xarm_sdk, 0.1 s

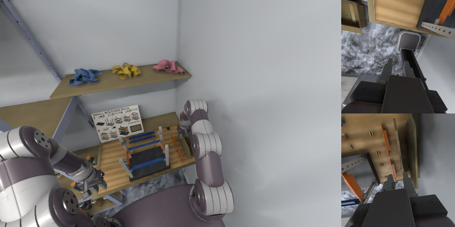R 505 -296 211, 0 0 -100, 0 -100 0, 28. L 296 276 273, -16 -6 -99, 0 -100 6, 31. Base. Camera 17 -27 987, 69 -23 -69, -32 -95 0
right.set_servo_cartesian([504.9, -295.9, 210.9, -180.0, 0.0, 0.1])
right.set_gripper_position(254)
left.set_servo_cartesian([295.8, 276.5, 272.9, 176.4, 9.1, -0.5])
left.set_gripper_position(281)
base.move(0.0, 0.0, 0.0)

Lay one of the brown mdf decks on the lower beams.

right.set_servo_cartesian([506.7, -296.2, 209.9, -180.0, 0.1, 0.1])
left.set_servo_cartesian([297.4, 275.9, 272.4, 176.3, 9.2, -0.5])
base.move(-42.8, -8.8, -0.1)
